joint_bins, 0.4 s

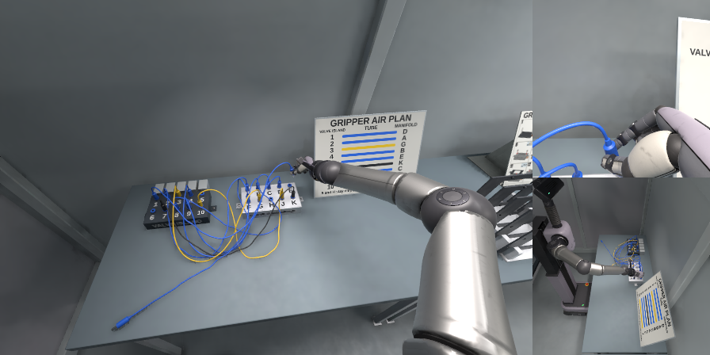R joints 98 42 52 74 57 10 -69, 682 -169 134, 30 61 -73, 90 -43 1, 2, tips 13 29 105, 13 50 106, 5 37 53, -8 36 47. Torso joints 826. Base. Camera 132 -11 680, 69 -7 -72, -11 -99 0

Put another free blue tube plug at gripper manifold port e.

114 126 139 119 117 124 134 0 127 123 130 127 132 130 128 128 128 128 128 128 128 128 128 128
